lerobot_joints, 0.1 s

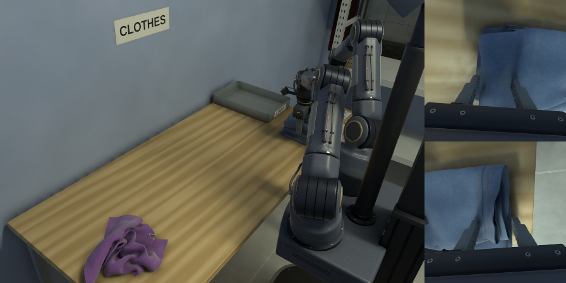R joints 31 24 -30 86 10 68 -60, 321 -534 80, 0 26 -96, -2 -96 -26, 56. L joints -71 73 -20 59 19 58 52, 327 -340 76, 0 -21 -98, -1 -98 21, 55. Torso joints 459. Base. Camera -137 951 842, 48 -68 -55, -80 -60 3
{"right_j1.pos": 30.7, "right_j2.pos": 24.5, "right_j3.pos": -30.0, "right_j4.pos": 86.1, "right_j5.pos": 10.2, "right_j6.pos": 68.3, "right_j7.pos": -60.2, "right_grip.pos": 51, "left_j1.pos": -71.3, "left_j2.pos": 72.5, "left_j3.pos": -20.4, "left_j4.pos": 58.9, "left_j5.pos": 18.7, "left_j6.pos": 58.5, "left_j7.pos": 51.8, "left_grip.pos": 50, "t1.pos": 459.4, "forward.pos": 0.0, "left.pos": 0.0, "turn_left.pos": 0.0}

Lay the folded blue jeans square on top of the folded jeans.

{"right_j1.pos": 29.8, "right_j2.pos": 24.0, "right_j3.pos": -30.5, "right_j4.pos": 86.8, "right_j5.pos": 8.9, "right_j6.pos": 66.6, "right_j7.pos": -59.3, "right_grip.pos": 56, "left_j1.pos": -71.4, "left_j2.pos": 72.9, "left_j3.pos": -20.9, "left_j4.pos": 58.0, "left_j5.pos": 18.1, "left_j6.pos": 60.4, "left_j7.pos": 52.3, "left_grip.pos": 57, "t1.pos": 459.4, "forward.pos": 0.0, "left.pos": 0.0, "turn_left.pos": 0.0}
